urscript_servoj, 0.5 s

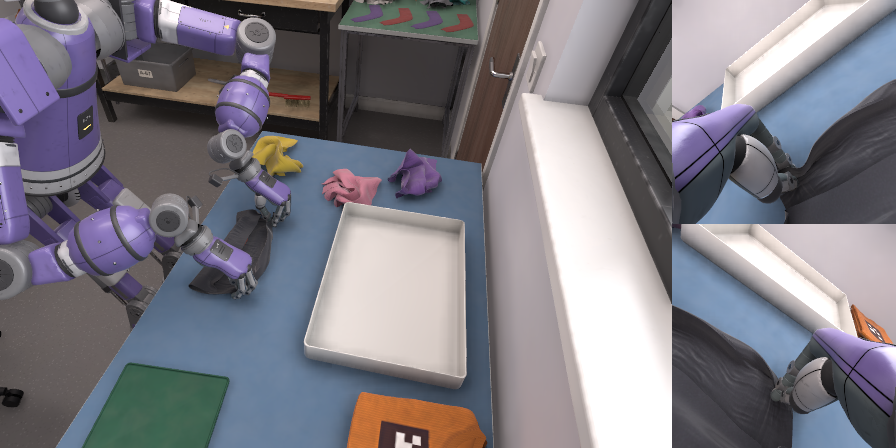R joints 34 36 -26 117 15 -74 37, 472 -195 17, 1 0 -100, 100 0 1, 0, tips 12 50 121, 21 44 123, 4 59 125, -13 48 122. L joints 105 23 -117 107 29 -71 108, 480 16 15, 2 0 -100, -100 0 -2, 0, tips 15 -33 124, 21 -45 124, 4 -46 125, -12 -47 122. Torso joints 430. Base. Camera 790 -712 762, -15 71 -69, 97 24 3
servoj([0.5933, 0.6327, -0.4498, 2.0469, 0.2562, -1.2933, 0.6491]) # right
rq_move(255) # right
set_thumb([0.012, 0.050, 0.121]) # right
set_index([0.021, 0.044, 0.123]) # right
set_middle([0.004, 0.059, 0.125]) # right
set_ring([-0.013, 0.048, 0.122]) # right
servoj([1.8261, 0.3930, -2.0353, 1.8733, 0.4982, -1.2466, 1.8859]) # left
rq_move(255) # left
set_thumb([0.015, -0.033, 0.124]) # left
set_index([0.021, -0.045, 0.124]) # left
set_middle([0.004, -0.046, 0.125]) # left
set_ring([-0.012, -0.047, 0.122]) # left
set_torso([0.430])
set_base([0.000, 0.000, 0.0000])

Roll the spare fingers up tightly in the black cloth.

servoj([0.5775, 0.6434, -0.4337, 2.1047, 0.2446, -1.3179, 0.6693]) # right
set_thumb([0.020, 0.079, 0.104]) # right
set_index([0.018, 0.026, 0.114]) # right
set_middle([0.004, 0.048, 0.120]) # right
servoj([1.8375, 0.4010, -2.0304, 1.9241, 0.4776, -1.2972, 1.9024]) # left
set_thumb([0.020, -0.071, 0.105]) # left
set_index([0.018, -0.025, 0.113]) # left
set_middle([0.005, -0.036, 0.118]) # left
set_base([0.000, 0.000, 0.0003])
